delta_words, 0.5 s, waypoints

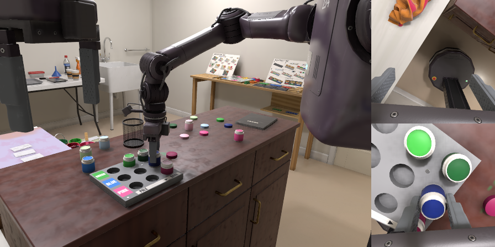R -87 375 780, -1 100 0, 9 0 100, 37. L -145 87 312, 0 100 0, 26 0 97, 110. Base. Camera 429, 1 32 95, 100 -3 0

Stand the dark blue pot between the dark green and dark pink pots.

R down 14 tipaway 0 close 9 L right 0 B500500500
